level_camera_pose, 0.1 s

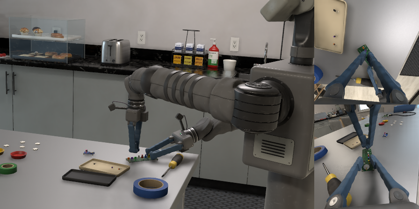R 8 590 1724, -86 32 -39, -42 0 91, 24. L -59 568 1703, 0 100 0, 31 0 95, 3. Camera 615, 1 22 97, 100 -5 0
R502648681414532461458500591024 L485642676500600500531500595003

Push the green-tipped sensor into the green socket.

R502650681414533461459500591024 L485643676500600500476500597003
